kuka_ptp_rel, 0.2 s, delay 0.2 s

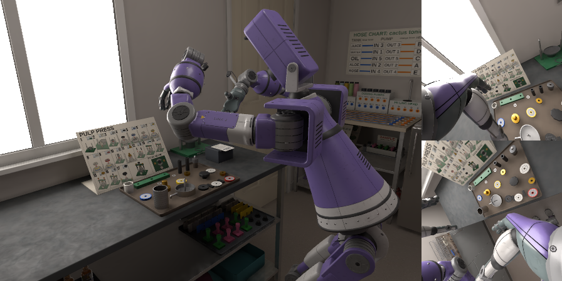R joints 117 64 -72 120 -52 59 -56, 413 -49 380, -16 99 -1, 31 4 -95, 96, tips 15 -12 123, 21 106 124, 4 106 125, -13 107 122. L joints 115 17 -50 89 51 -111 51, 573 50 382, 0 0 -100, -100 0 0, 96, tips 15 12 123, 21 -106 124, 4 -106 125, -13 -107 122. Torso joints 434. Base. Camera -213 1006 611, 52 -80 -29, -84 -54 -3

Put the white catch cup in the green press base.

R: PTP_REL {A1 6.69, A2 -2.83, A3 -5.93, A4 0.07, A5 -10.55, A6 8.18, A7 -6.61}
L: PTP_REL {A1 0.07, A2 -0.02, A3 0.02, A4 0.00, A5 0.02, A6 -0.05, A7 0.01}
